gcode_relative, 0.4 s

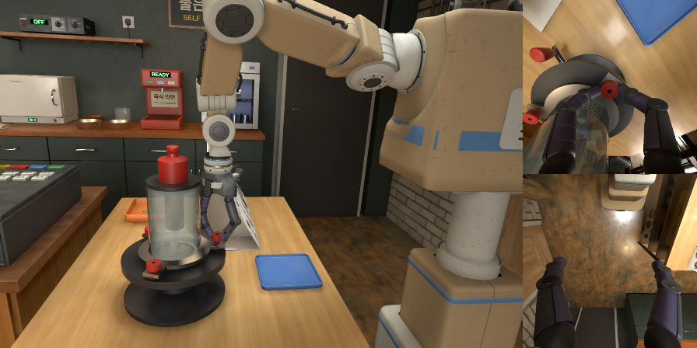R 385 -139 474, 0 0 -100, 0 100 0, 126, tips 0 -74 146, 0 74 147. L 58 571 138, -1 0 -100, -60 -80 0, 20, tips 0 18 146, 0 -19 146. Base. Camera -649 558 480, 96 -11 -27, -10 -99 4

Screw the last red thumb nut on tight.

T2 G91 G1 X-0.3 Y-0.3 Z-1.9 A0.0 B0.0 C-5.5 S5.3
